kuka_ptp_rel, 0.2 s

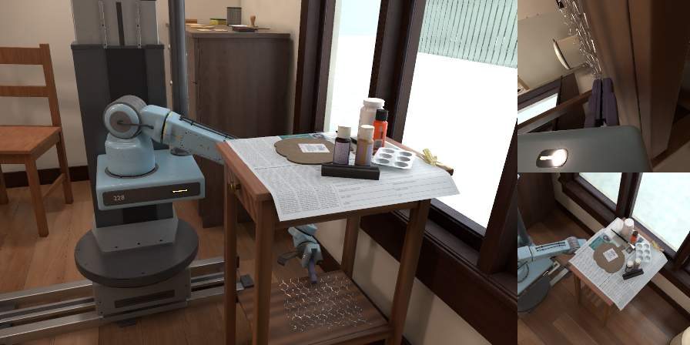R joints -69 103 8 50 -115 83 35, 404 513 22, 89 -18 -42, -42 7 -91, 1. Torso joints 221. Base. Camera 1359 -32 833, -87 32 -38, 33 94 3

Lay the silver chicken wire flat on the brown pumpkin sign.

PTP_REL {A1 -0.09, A2 -2.21, A3 -0.18, A4 3.26, A5 -0.02, A6 0.15, A7 1.09}
GRIP(0.0)
